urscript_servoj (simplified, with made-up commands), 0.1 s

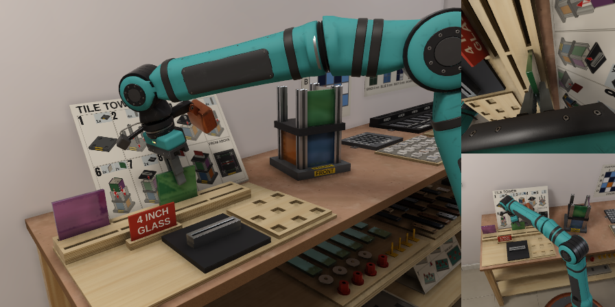R joints -44 14 85 -13 89 124, 607 459 88, 5 -26 -96, 98 19 0, 8. Base. Camera -189 708 371, 87 -42 -27, -45 -89 -5
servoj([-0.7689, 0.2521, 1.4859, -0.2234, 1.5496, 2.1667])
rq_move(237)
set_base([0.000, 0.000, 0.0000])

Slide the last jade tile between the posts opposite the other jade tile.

servoj([-0.7686, 0.2493, 1.4760, -0.2244, 1.5621, 2.1639])
rq_move(255)
set_base([0.000, 0.000, 0.0002])
